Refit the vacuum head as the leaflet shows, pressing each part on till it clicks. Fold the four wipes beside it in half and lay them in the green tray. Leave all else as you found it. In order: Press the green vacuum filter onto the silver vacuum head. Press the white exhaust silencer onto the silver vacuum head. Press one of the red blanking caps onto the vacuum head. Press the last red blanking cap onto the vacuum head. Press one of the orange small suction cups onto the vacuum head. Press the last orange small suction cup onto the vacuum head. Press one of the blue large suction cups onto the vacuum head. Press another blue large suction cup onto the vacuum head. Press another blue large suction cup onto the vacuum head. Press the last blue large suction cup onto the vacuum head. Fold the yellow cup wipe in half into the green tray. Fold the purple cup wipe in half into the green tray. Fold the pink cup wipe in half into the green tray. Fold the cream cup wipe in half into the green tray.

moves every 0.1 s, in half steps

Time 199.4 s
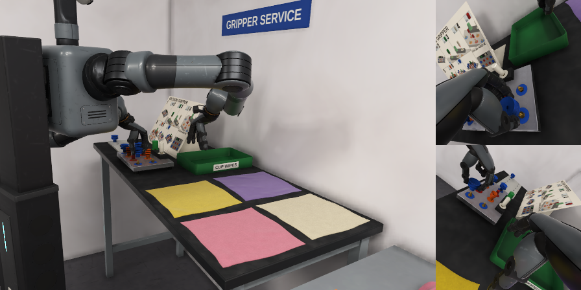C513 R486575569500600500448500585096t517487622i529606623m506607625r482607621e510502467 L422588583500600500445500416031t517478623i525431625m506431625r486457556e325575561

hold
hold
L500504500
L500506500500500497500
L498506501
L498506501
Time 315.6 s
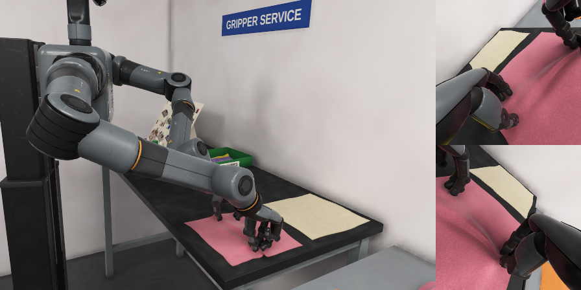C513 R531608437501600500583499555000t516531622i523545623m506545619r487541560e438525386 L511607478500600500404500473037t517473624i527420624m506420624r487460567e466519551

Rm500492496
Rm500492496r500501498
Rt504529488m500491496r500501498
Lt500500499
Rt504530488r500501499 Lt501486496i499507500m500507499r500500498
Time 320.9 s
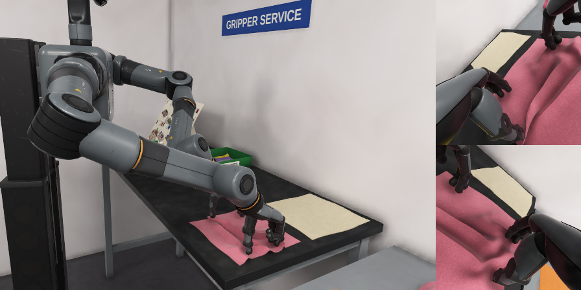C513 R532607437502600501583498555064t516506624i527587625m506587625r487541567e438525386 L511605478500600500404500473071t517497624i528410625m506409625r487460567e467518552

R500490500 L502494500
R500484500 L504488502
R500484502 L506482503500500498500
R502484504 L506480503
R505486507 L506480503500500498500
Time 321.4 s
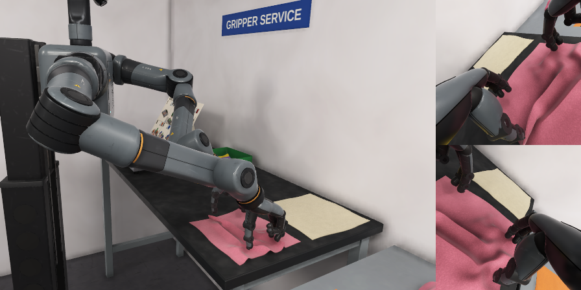C513 R532603437502600501583498555064t516506624i527587625m506587625r487541567e438522385 L513601478501600500404501473071t517497623i528410625m506409625r487460567e467516553

R507488507 L508480505
R507494507500500502500 L508480505
R507496507 L504486502
R507498507 L502492500
R507502507 L500496500500500498500
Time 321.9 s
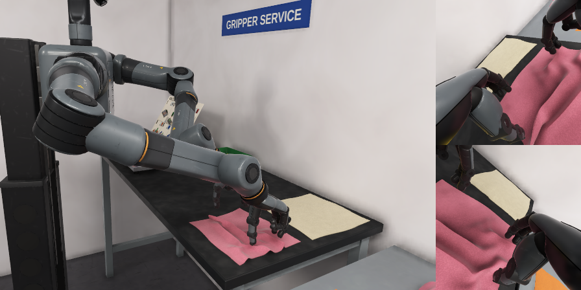C513 R535602439501600501583499555064t516506624i527587625m506587625r487541567e440523386 L514597479501600500404501473071t517497623i528410625m506409625r487460567e468514554

R507504507 L500498500
R504506504
R502508500
R500512500
R500514500
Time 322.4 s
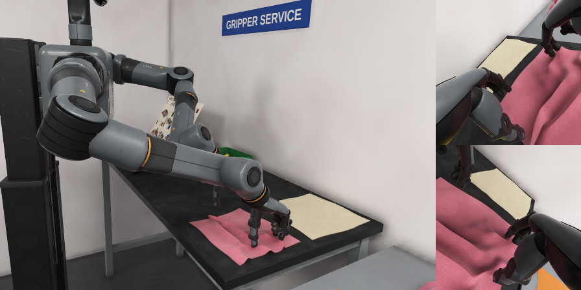C513 R535605440501600501583499555064t516506624i527587625m506587625r487541567e441526387 L514597479502600500404502473071t517497623i528410625m506409625r487460567e468514554

R500516500
R500516500
R498516500
R500510500
R500506500
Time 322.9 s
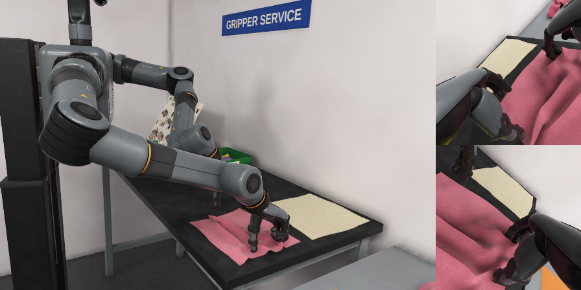C513 R536608440501600501583499555065t517505624i527587625m506587624r487541567e441528388 L514597479502600500404502473071t517497623i528410625m506409625r487460567e468514554

R500508500t500501500
hold
Rt501502500
hold
Rt501503500
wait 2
Rt501503500i500499500
Rt501504500
L504500500
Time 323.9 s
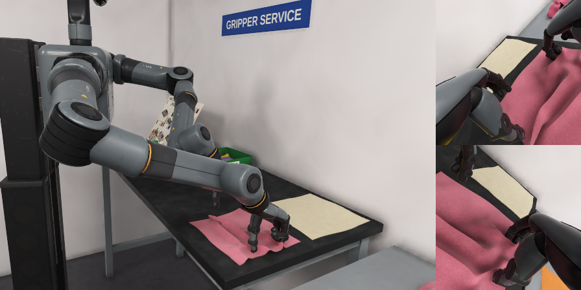C513 R536608440501600500583499555065t517505623i527587625m506587624r487541567e441528388 L514597479502600500404502473071t517497623i528410625m506409625r487460567e468514554

hold
L504502500
Rt501504500
hold
Rt501506500i500497500m500497500 L500500500
Rt500507500i500495500m500495500
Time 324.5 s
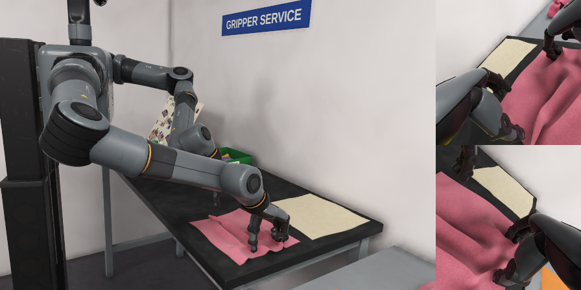C513 R536608440501600500583499555064t517506623i527586625m506586624r487541567e441528388 L514597479502600500404502473071t517497623i528410625m506409625r487460567e468514554

hold
Rt500502500i500495500m500495500
Ri500495500m500495500
Ri500495500m500495500
Ri500495500m500495500
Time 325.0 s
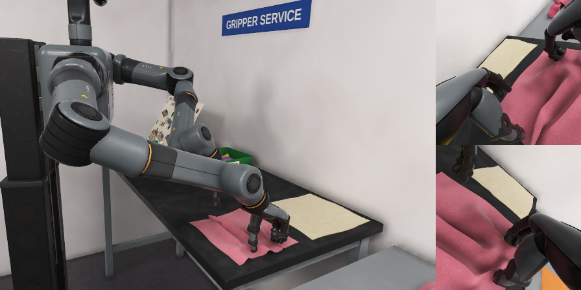C513 R536608440501600500583499555058t516505623i526578625m506581625r487541567e441528388 L514597479502600500404502473071t517497623i528410625m506409625r487460567e468514554

Ri500495500m500495500
Ri500495500m500495500
Ri500495500m500495500
Ri500495500m500495500
Ri500495500m500495500
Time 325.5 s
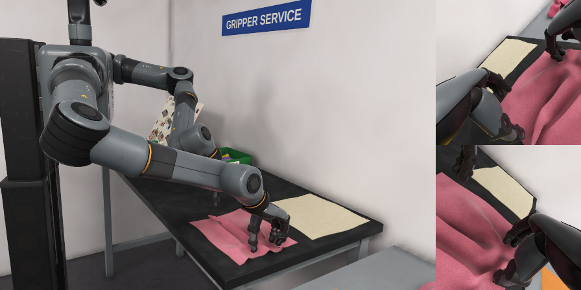C513 R536608440501600500583499555052t516505623i526571625m506576625r487541567e441529388 L515597479502600500404502473071t517497623i528410625m506409625r487460567e468514554

Ri499495500m500495500
Ri499494500m500494500
Ri499494500
R496508498500500502500i499494500m500499500
Ri499493499m500500499
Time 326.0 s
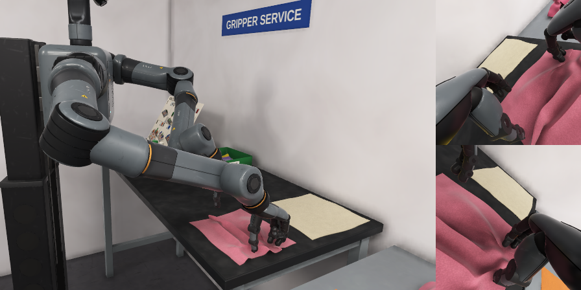C513 R536608440502600501583498556047t516506623i525565626m506574625r487541567e441529388 L515597479502600500404502473071t517497623i528410625m506409625r487460567e468514554

Ri499493499
Rt501510500i500494498m500496499
Rt501524498i499488496m500490497r500500498
Rt503536494i499482493m500484495r500500497
Rt503539492i499483494m500485495
Rt503531491i499487496m500487497r500500497
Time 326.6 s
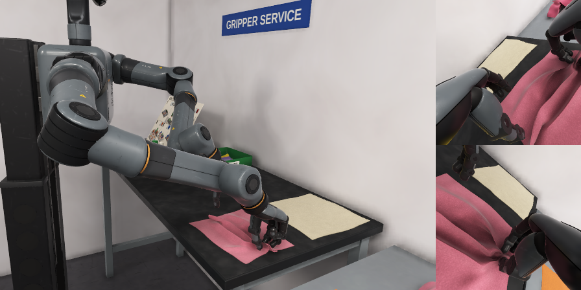C513 R535609439501600500583499555005t518533620i524549620m506559620r487541564e441529388 L514597479502600500404502473071t517497623i528410625m506409625r487460567e468514554

Rt502519493i499488497m500490498r500500497
R504502502t502520492i499486496m500492499 L502500502
Rt503522491i499484495m500493499r500500497
Rt503524491i499483494m500494499
R500504496t504527490m500493498r500501497
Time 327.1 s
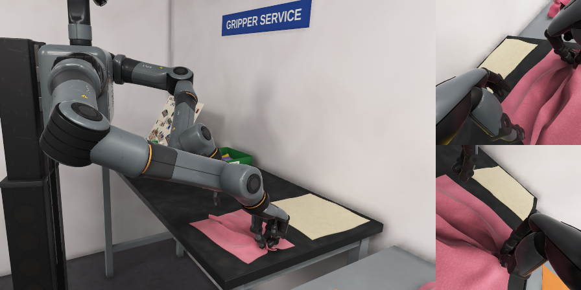C513 R536608440501600501583499555000t516533621i523546623m506549620r487541560e441529388 L515597479502600500404502473071t517497623i528410625m506409625r487460567e468514554

R498506496t504528488i499484492m500492497
Rt505530487m500491496r500501498
Rm500490496r500501498
Rt505530487
Rt505531487r500501499
hold
Rm500490494
Rm500489494
Rt505531486
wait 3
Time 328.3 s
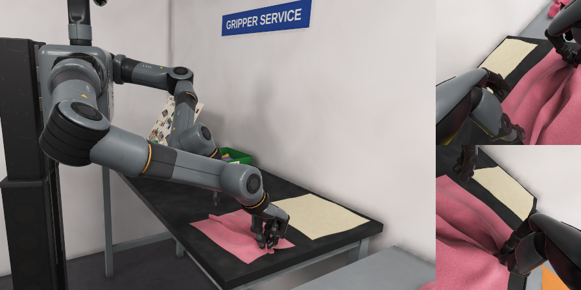C513 R535608440501600501583499555000t516534622i523547624m506547622r486543556e441528388 L515597479502600500404502473071t517497623i528410625m506409625r487460567e468514554

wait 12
R500504496t504526489i499488494m500494496r500500501 L504502500
R500502496t502505499i501510502m500514502r500498504 L508502501
R500500498t501478502i503534503m500536504r500499505 L514502503
R500496498t500468502i504538502m500540503r500497507 L519502506502500498500
R500492500t500467501i503535499m500531500r500498507 L523502509e501496494
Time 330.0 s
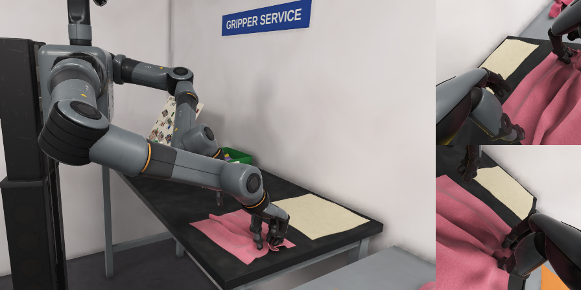C513 R535607439501600500583499555038t517519624i526572627m506576626r487541561e441528388 L517597480503600501404503473071t517497623i528410625m506409625r487460567e468514554

R500490502t500483499i503528495m500522497r500499505 L523504509500500498500
R500484502i501511497m500508499 L523502509
R500480500t500499500i500502500m500501500 L521502508500500496500
R500478500m500496501 L523502509
R498478500i500497501 L521504506
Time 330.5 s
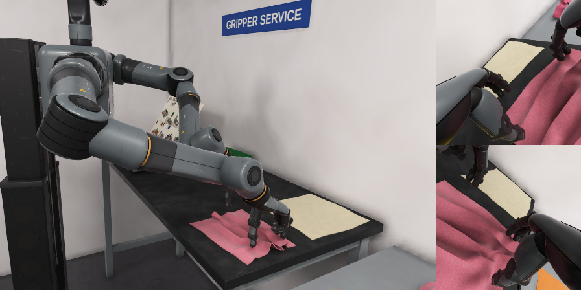C513 R535603440501600500583499555074t517502624i528593624m506592624r487540566e441525387 L524598482505600501404505473071t517497623i528410625m506409625r487460567e468514554

R500480500 L523504509500500498500
R502482500i500499500 L523502509500500496500
R505490507 L523502509
R513496513502500498500 L521502508500500498500
R528500521502500496500 L521502508
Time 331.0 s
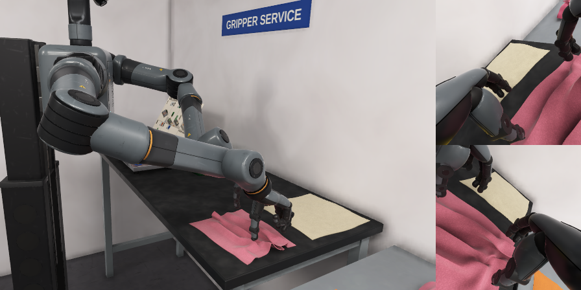C513 R537600441501600501583498555072t517502624i528591624m506591625r487540566e441524387 L530598484507600502404507473071t517497623i528410625m506409625r487460567e467516553

R539500528503500494500 L523502509500500496500e501500492
R545500535505500494500 L523504509e501498490
R546500537505500494500 L523502509
R546500537503500494500 L521502508500500498500
R543500533503500494500 L519502508502500496500
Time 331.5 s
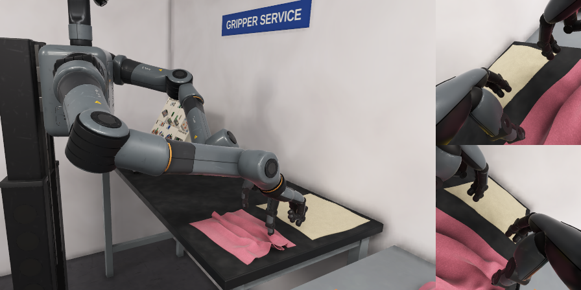C513 R549600450506600504583493555072t517502624i528591624m506591625r487540566e449533393 L537599486509600502404509473071t517497623i528410625m506409625r487460567e467516552

R531500526503500494500 L513502505
R519502514 L510502503
R507508507 L504508500
R502514502 L500514500
R500518502502500498500 L500520500
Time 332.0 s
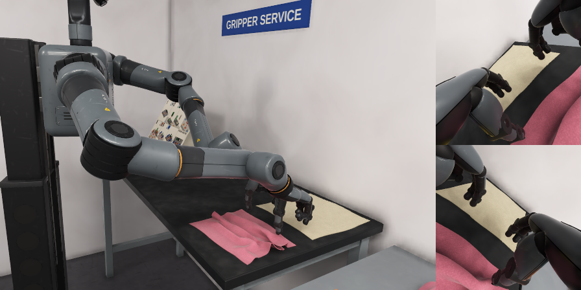C513 R554602454508600505583490555072t517502624i528591624m506591625r487540566e453538397 L539601487510599503404510473071t517497623i528410625m506409625r487460567e467518551

R500520500 L500522500e494524495
R500520498 L500520500e492526501
R500518500 L500516502e494524501
R498514500 L500512502e496520500
R500510500 L498510500e496518502
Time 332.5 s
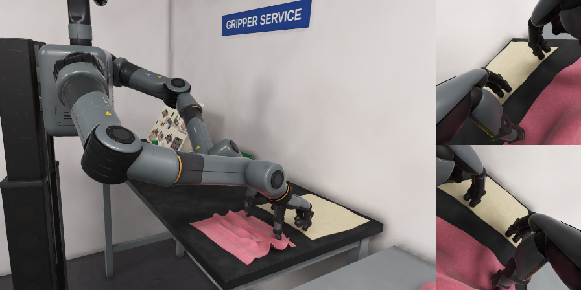C513 R554606454509599506583489555072t517502624i528591624m506591625r487540566e453540398 L539606487510599503404510473071t517497623i528410625m506409625r487460567e465524550

R500506500 L500506500e496516504
R500506500 Le496516504
R502506500t500501500 L502506502
R504506502 L504506502t499501500
R508506505 L508506505
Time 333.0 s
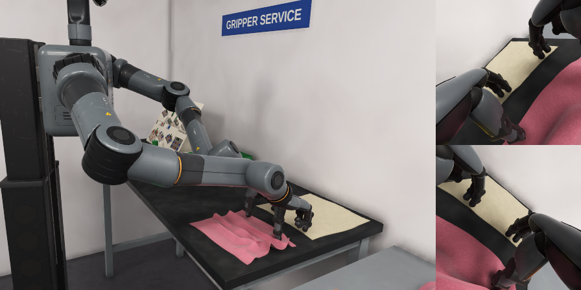C513 R554607454509599506583490555073t517501624i528591624m506591625r487540566e453540399 L539606487510599503404510473072t518498623i528410625m506409625r487460567e464527551

R512504505t500503500 L510506505
R513504507 L513506509
R515504510t500505500 L515504512t499497501
R517504512t500506500 L517504514t499494501
R519504514t500508500 L519504514t499493501
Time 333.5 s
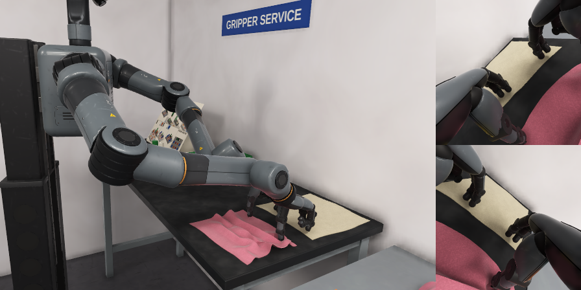C513 R557607455508599506583490555075t517500623i528591624m506591625r487540566e456541401 L542606488509600503404510473077t517502623i528410625m506409625r487460567e464527550

R519504512 L519504514t499492501
R519504512 L519504512t499492501
R519504512t500506501 L519504512t499492501
R519504510 L519506510t500491500
R519504510 L519506510
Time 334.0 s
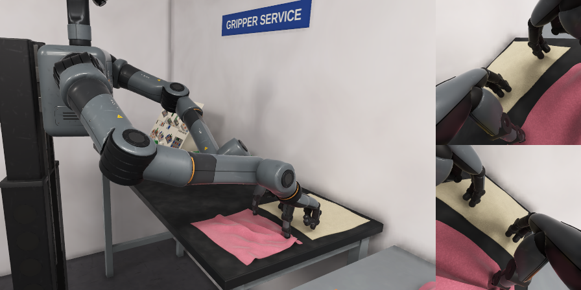C513 R561607458508600506583490555072t517502623i528591624m506591625r487540566e459542405 L545606491509600503404510473074t516500624i528410625m506409625r487460567e464528550

R519504510 L519504512t500491500
R519504510 L519504512
R519504510 L519504512t500494500
R515504510 L515504512
R513504509 L513506509
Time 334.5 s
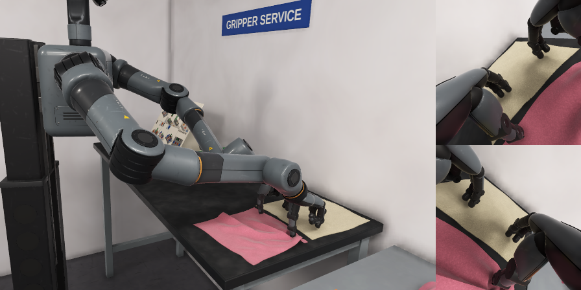C513 R565607460508600506583490555072t517502623i528591624m506591625r487540566e463543408 L549606493509600503404510473070t516495623i528410625m506409625r487460567e464529549

R509504507 L511506507t500496501
R508504505 L509504507t500496501
R508502503t501506501 L508502505
R506498503 L506500505
R504492502 L504494502t500496500
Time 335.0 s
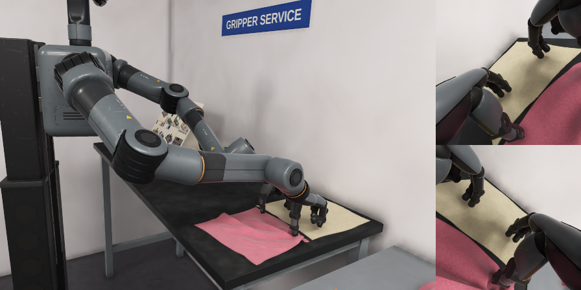C513 R567607461508600506583490555070t517505624i528591624m506591625r487540566e464543409 L551606494509600503404510473069t517495624i528410625m506409625r487460567e463529549

R502486500 L502486500t500498500
R500478500t500499499 L500476500t500502500e507480509
R498474500t500496499 L498474500t500504500e507480511
R498482500t499495499 L498484500t500504500e506486505
Le502494502
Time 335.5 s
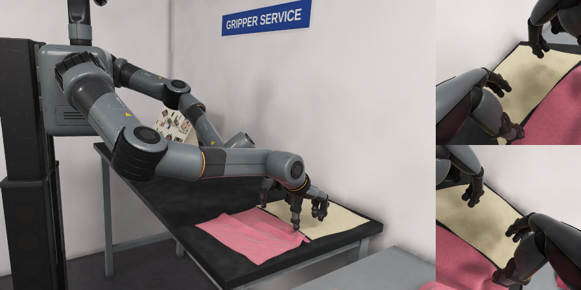C513 R567602461509599506583489555070t517504624i528591624m506591625r487540566e463541407 L551601494510599503404510473070t517496624i528410625m506409625r487460567e465525551

L502498500
Rt500499500
Rt500504500i500496500m500497500
R494496499t500505500i500497500m500498500 L492496497
R489492495t501516500i499492501m500493500r500500498 L485492492
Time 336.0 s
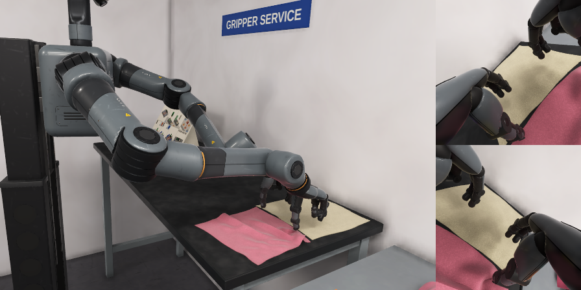C513 R567602461509599506583489555068t517505623i527589624m506589625r487540566e463541407 L551601494510599503404510473071t517497624i528410625m506409625r487459567e465524551

R479488488t500502500i500498500m500499500r500500501 L473486485
R472484481i500499500m500498500r500500501 L462482478500498500500
R468488476498496502500 L453488473498494502500
R467494472498492504500 L451498473498490504500
R469500471495490506500 L449504470499490506500
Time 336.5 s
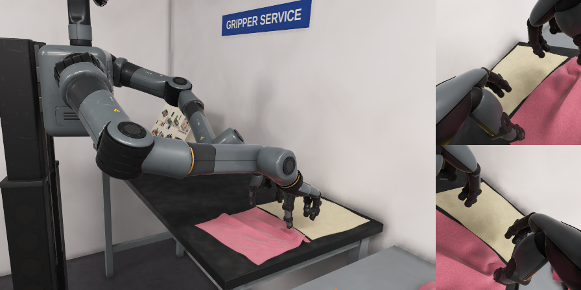C513 R559599456508600505581491557061t517508623i527586625m506586625r487540567e458538400 L540598488509600502405509469071t517497624i528410625m506409625r487459567e466523553

R469502469495490506500 L447504470499490508500e497498488
R469504469495488506500 L449504472497490506500e499498488
R469504471497488506500 L449504472497490506500e498504486
R469504472497490506500 L449504472499490506500e496508483
R471502473496490504500 L452504475500490504500e496506483
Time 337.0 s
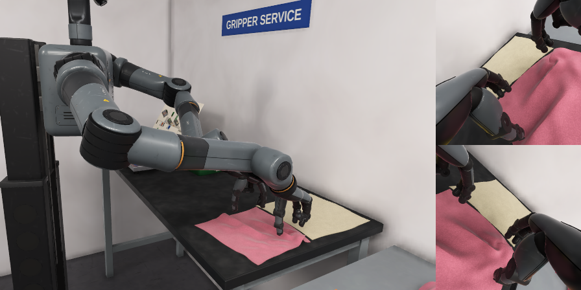C513 R551600448503600502575497566061t517508623i527586625m506586625r487540567e453531394 L526599481504600501408504460071t517497624i528410625m506409625r487459567e465524550

R478502478496492504500 L464504480500492504500
R487502487 L477504487
R495512493500498502500 L490510495
R500522500 L498516500
R500526502 L500522502
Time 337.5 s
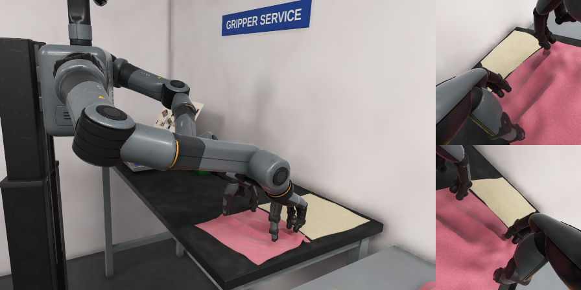C513 R547602444501600501572499569061t517508623i527586625m506586625r487540567e451530393 L520602478502600501410502457071t517497624i528410625m506409625r487459567e464526547

R500526500 L500524500
R500524500 L500522500
R500518500 L500518500
R500512500 L500514500
R500510500 L500510500
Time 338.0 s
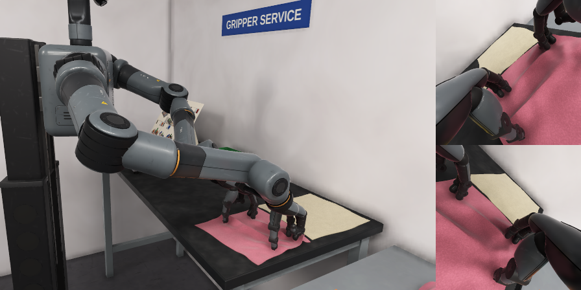C513 R547608444500600501572499569061t517508623i527586625m506586625r487540567e452533395 L520607478502600501410502457071t517497624i528410625m506409625r487459567e463529546

R500506500 L500506502
R498506500
L500506500
Lt500501499
Lm500499500
R500506500
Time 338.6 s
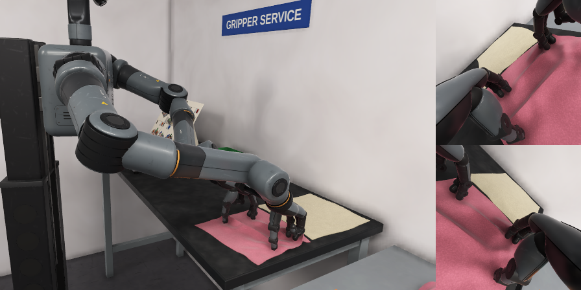C513 R547608444501600500572499569061t516508623i527586625m506586625r487540567e452534395 L520607478502600501410502457072t517497623i528410625m506409625r487459567e463529546

Rt501499501
hold
Rt501503500i500497500m500497500 Lt500496500i500502500m500503500
Rt500503500i499495500m500495500 L500506500t500493501i500504500m500505500
R498508500m500495500 Li500505500
Rt500505500i500495500m500495500 Li500505500
R500508500i500495500m500495500 L502508502i500505500m500505500
